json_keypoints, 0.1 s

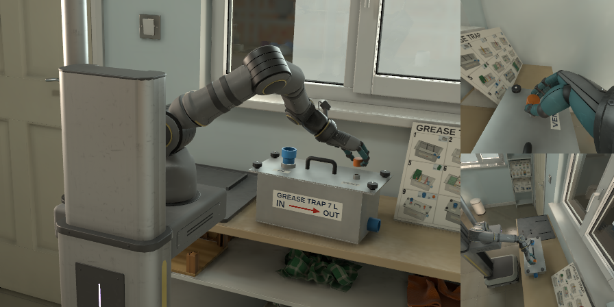R 480 -345 208, 61 -21 -77, -31 -95 1, 21, tips 13 22 105, 18 55 105, 4 55 106. Base. Camera -1167 -706 692, 88 39 -28, 42 -91 3
{"arm": {"points": [407.7, -320.3, 300.5, 486.8, -325.6, 208.2, 474.0, -364.4, 208.4], "thumb": [13.2, 21.7, 104.8], "index": [17.9, 55.0, 105.1], "middle": [3.8, 55.3, 105.5]}, "base": [0.0, 0.0, 0.000]}

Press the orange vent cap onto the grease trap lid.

{"arm": {"points": [407.0, -319.8, 296.9, 483.8, -332.1, 204.6, 475.6, -357.0, 204.7], "thumb": [13.6, 28.2, 103.6], "index": [17.5, 51.4, 104.5], "middle": [3.1, 52.8, 104.3]}}
